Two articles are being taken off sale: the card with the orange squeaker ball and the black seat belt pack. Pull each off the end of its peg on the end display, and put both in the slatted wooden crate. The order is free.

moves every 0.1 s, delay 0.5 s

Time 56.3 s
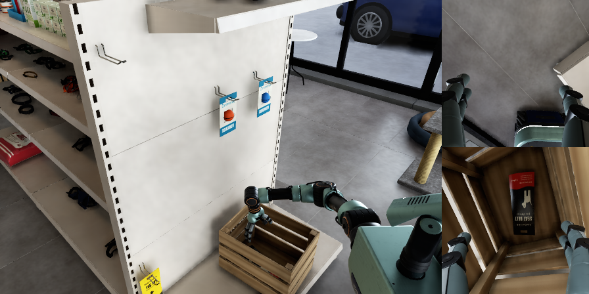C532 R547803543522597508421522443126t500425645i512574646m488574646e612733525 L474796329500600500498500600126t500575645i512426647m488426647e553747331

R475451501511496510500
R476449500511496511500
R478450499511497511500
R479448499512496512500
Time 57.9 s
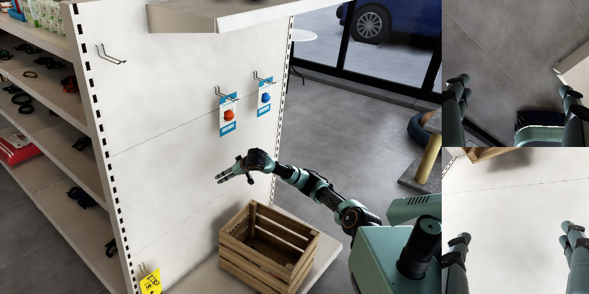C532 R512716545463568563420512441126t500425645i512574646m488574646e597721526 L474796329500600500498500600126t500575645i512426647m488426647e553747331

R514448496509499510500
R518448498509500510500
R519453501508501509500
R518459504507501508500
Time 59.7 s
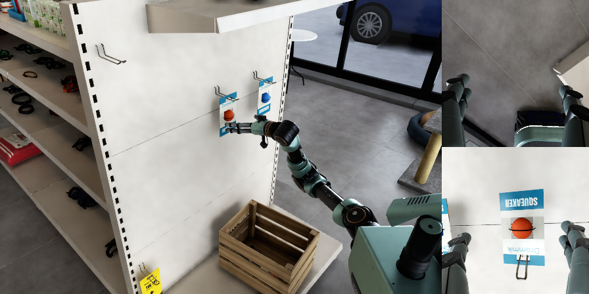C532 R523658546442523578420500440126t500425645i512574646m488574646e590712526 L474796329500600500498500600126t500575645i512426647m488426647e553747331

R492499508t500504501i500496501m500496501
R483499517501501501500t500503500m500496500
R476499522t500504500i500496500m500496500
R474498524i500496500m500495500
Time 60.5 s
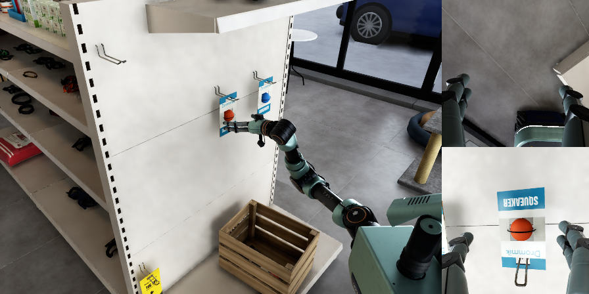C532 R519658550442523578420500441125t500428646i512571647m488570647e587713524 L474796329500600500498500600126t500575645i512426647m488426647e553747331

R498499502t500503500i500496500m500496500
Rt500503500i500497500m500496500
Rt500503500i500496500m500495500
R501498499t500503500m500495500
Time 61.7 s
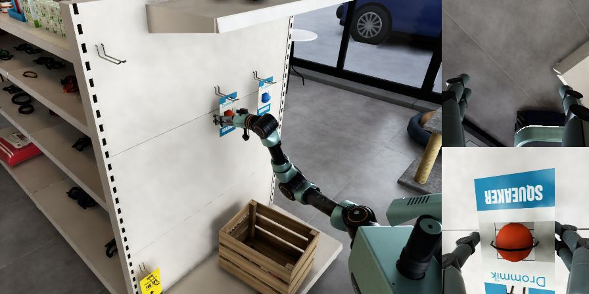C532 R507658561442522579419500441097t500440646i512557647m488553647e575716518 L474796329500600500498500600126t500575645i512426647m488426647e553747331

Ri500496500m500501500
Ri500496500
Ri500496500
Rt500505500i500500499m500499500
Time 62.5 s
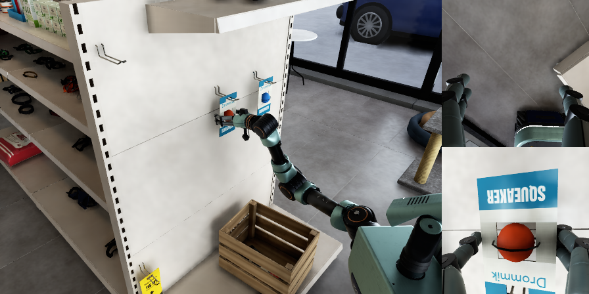C532 R507658561442522579419500441089t500443646i512549647m488548647e575716518 L474796329500600500498500600126t500575645i512426647m488426647e553747331

R509496490i500489500
R511497489t500514500
R512497489i500492500m500493500
R513495488
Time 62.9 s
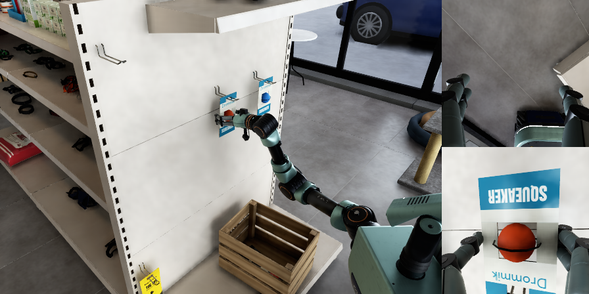C532 R507658561442522579419500441085t500446646i512548646m488547646e575716518 L474796329500600500498500600126t500575645i512426647m488426647e553747331

R514492487
R517491483
R521493480
R520504478499501501500
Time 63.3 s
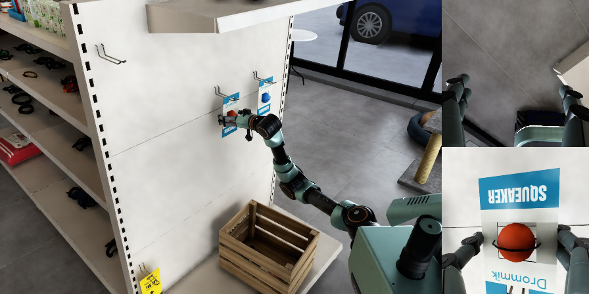C532 R510657558442522579419500441082t500446646i512546646m488545646e577715519 L474796329500600500498500600126t500575645i512426647m488426647e553747331

R515518477496502502500
R505533483494504502500
R496544491492505501500
R491551498490506500500
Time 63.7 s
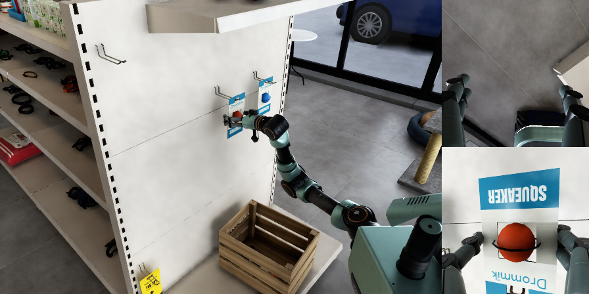C532 R516654553442522579419500441082t500446646i512546646m488544646e578714520 L474796329500600500498500600126t500575645i512426647m488426647e553747331

R491551502488507499500
R492552505487508499500
R493552506488508499500
R495552506488508498500
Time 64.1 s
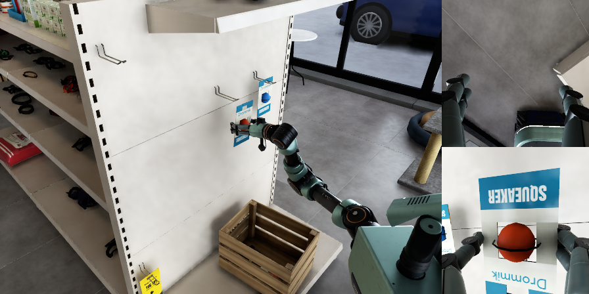C532 R522661544444524580418495444082t500446646i512546646m488544646e587714524 L474796329500600500498500600126t500575645i512426647m488426647e553747331

R497552506487508498500
R500552505487509498500
R503551505487510498500
R505551504487510498500
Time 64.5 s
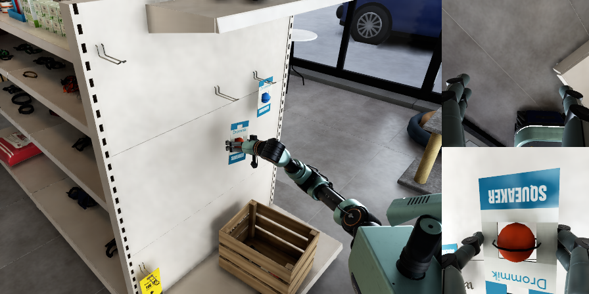C532 R517684545453537580412488454082t500446646i512546646m488544646e595717527 L474796329500600500498500600126t500575645i512426647m488426647e553747331

R508551503487510498500
R511550501487511497500
R514549500486512496500
R515549498486512496500
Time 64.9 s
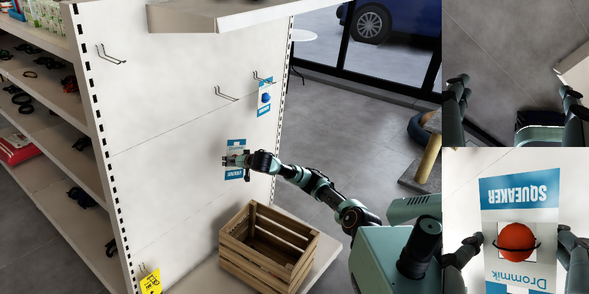C532 R516708547465552578407484468082t500446646i512546646m488544646e598720527 L474796329500600500498500600126t500575645i512426647m488426647e553747331

R518546497487512496500
R520544496487513496500
R522543495487513495500
R522540494488513495500
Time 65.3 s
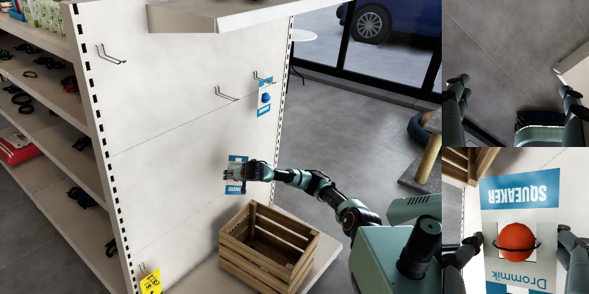C532 R519731549479567571402483487082t500446646i512546646m488544646e602722527 L474796329500600500498500600126t500575645i512426647m488426647e553747331

R523536493488514494500
R524533492488514494500
R525531491489514494500
R526528491489514494500
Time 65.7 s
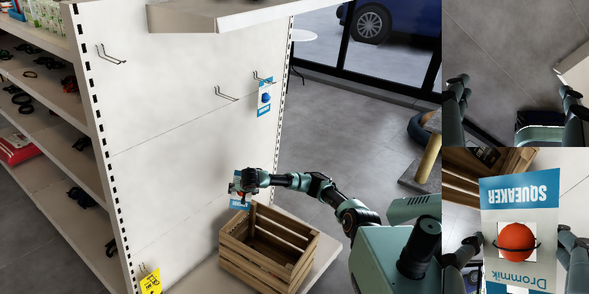C532 R526752548495581559401488508082t500446646i512546646m488544646e605723528 L474796329500600500498500600126t500575645i512426647m488426647e553747331

R526526490489514493500
R525523491490514493500
R525521491490514493500
R523517493490514494500
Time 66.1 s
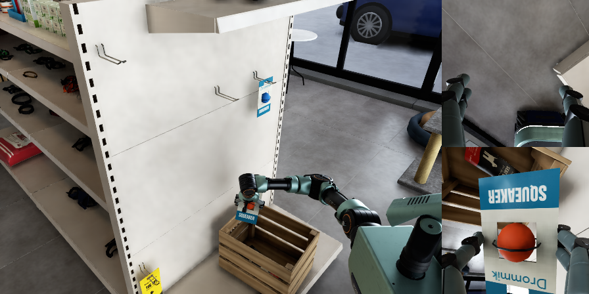C532 R536769545513590543404500529082t500446646i512546646m488544646e607725527 L474796329500600500498500600126t500575645i512426647m488426647e553747331

R519514494491513495500
R514512496493510497500
R511510497494508498500
R507505498496506499500
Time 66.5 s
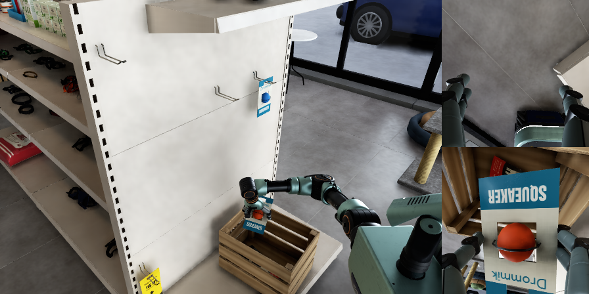C532 R546781541529592524413515547082t500446646i512546646m488544646e609726528 L474796329500600500498500600126t500575645i512426647m488426647e553747331

hold
R501499500
hold
hold
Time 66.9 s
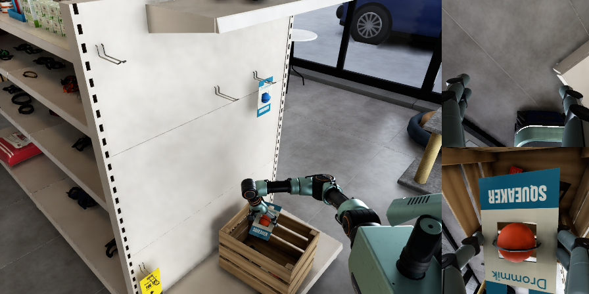C532 R555788538539592506424528559082t500446646i512546646m488544646e611726528 L474796329500600500498500600126t500575645i512426647m488426647e553747331

R503507499
R505520499
R508533499500500501500
R510539500501500503500
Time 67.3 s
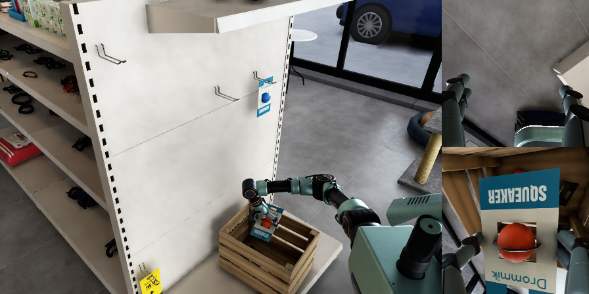C532 R556790538540591501428531562082t500446646i512546646m488544646e611726528 L474796329500600500498500600126t500575645i512426647m488426647e553747331

R512543500501500504500
R513545499500500505500
R514546499500500506500
R514546500500500508500
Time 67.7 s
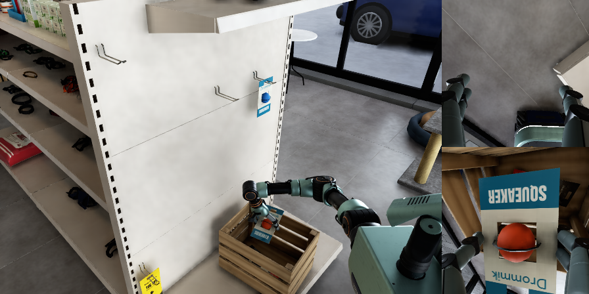C532 R557794538540591501428531562082t500446646i512546646m488544646e611729527 L474796329500600500498500600126t500575645i512426647m488426647e553747331

R515546500500500510500
R515546500500500511500
R515545500501500511500
R515544499501500512500
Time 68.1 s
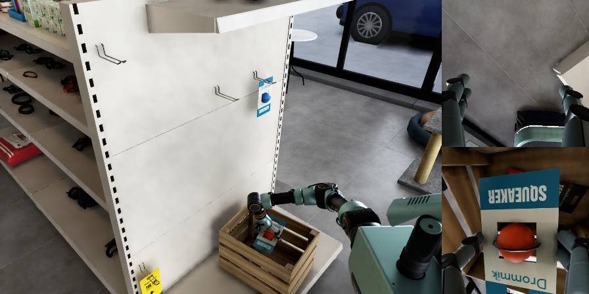C532 R561813538536593501426528562082t500446646i512546646m488544646e616736524 L474796329500600500498500600126t500575645i512426647m488426647e553747331

R514539499500499512500
R512534500500499512500
R510527500500500510500
R507519500501500508500
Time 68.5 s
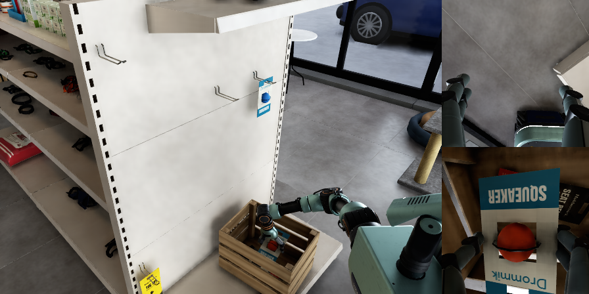C532 R567833538524597500424519562082t500446646i512546646m488544646e623741522 L474796329500600500498500600126t500575645i512426647m488426647e553747331

R505512499501500505500
hold
R501499500
hold
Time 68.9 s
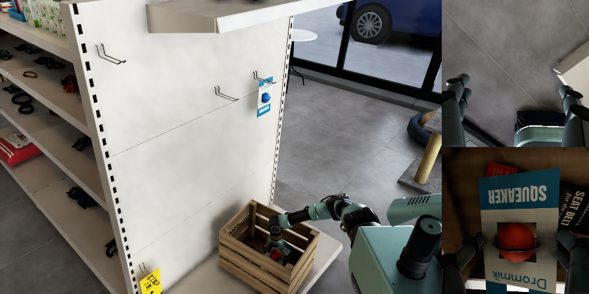C532 R572851538507600500421506561082t500446646i512546646m488544646e630746518 L474796329500600500498500600126t500575645i512426647m488426647e553747331

hold
hold
hold
R499498500
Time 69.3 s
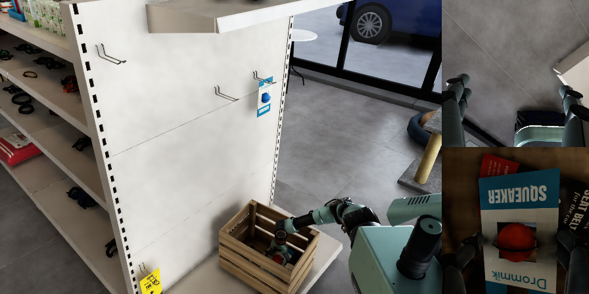C532 R574857538500600501421499561082t500446646i512546646m488544646e632749516 L474796329500600500498500600126t500575645i512426647m488426647e553747331

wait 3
R500500499
R500502499
R500504500
R500504500
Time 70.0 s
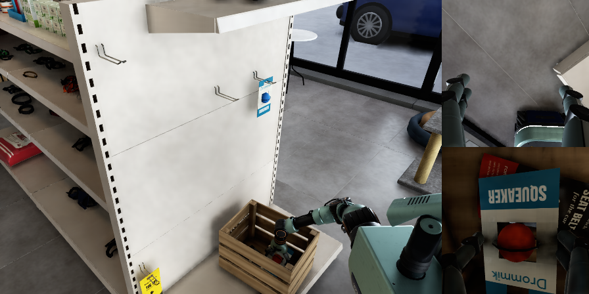C532 R574857538500600501421500561082t500446646i512546646m488544646e632749516 L474796329500600500498500600126t500575645i512426647m488426647e553747331

R501505500
R501505500
R500504500
R500504500
R500504499
